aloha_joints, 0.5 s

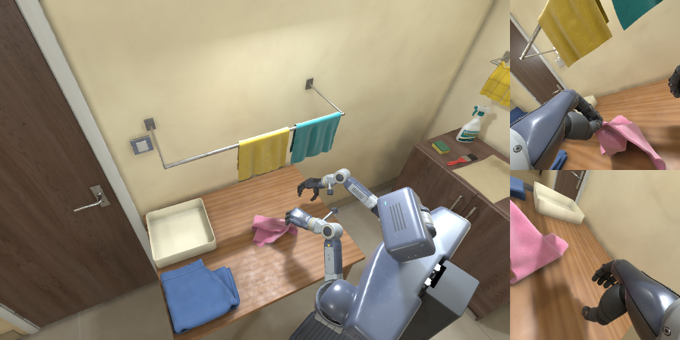R joints 65 44 -63 83 65 -63 -26, 557 -296 898, 11 18 -98, 90 40 17, 53, tips 15 13 124, 21 80 126, 4 80 125, -13 81 122, -28 83 109. L joints -77 27 27 102 -59 -74 48, 474 -75 1003, 48 -6 -87, -87 -18 -47, 0, tips 17 -45 123, 21 -52 126, 5 -52 125, -12 -47 121, -28 -49 109. Torso joints 598. Base. Camera 9 609 2159, 50 -48 -72, -69 -72 0
[-1.339, 0.464, 0.472, 1.773, -1.026, -1.300, 0.833, 0.00, 0.017, -0.045, 0.123, 0.021, -0.052, 0.126, 0.005, -0.052, 0.125, -0.012, -0.047, 0.121, -0.028, -0.049, 0.109, 1.142, 0.768, -1.094, 1.449, 1.137, -1.097, -0.453, 0.55, 0.015, 0.013, 0.124, 0.021, 0.080, 0.126, 0.004, 0.080, 0.125, -0.013, 0.081, 0.122, -0.028, 0.083, 0.109, 0.598, 0.000, 0.000, 0.000]

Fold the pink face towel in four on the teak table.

[-1.360, 0.241, 0.511, 1.895, -0.898, -1.301, 0.901, 0.00, 0.020, -0.077, 0.105, 0.019, -0.029, 0.115, 0.005, -0.042, 0.119, -0.012, -0.047, 0.121, -0.028, -0.049, 0.109, 1.142, 0.768, -1.094, 1.449, 1.137, -1.097, -0.453, 0.55, 0.015, 0.012, 0.124, 0.021, 0.080, 0.126, 0.004, 0.081, 0.125, -0.012, 0.081, 0.121, -0.028, 0.083, 0.109, 0.598, 0.000, 0.000, 0.000]
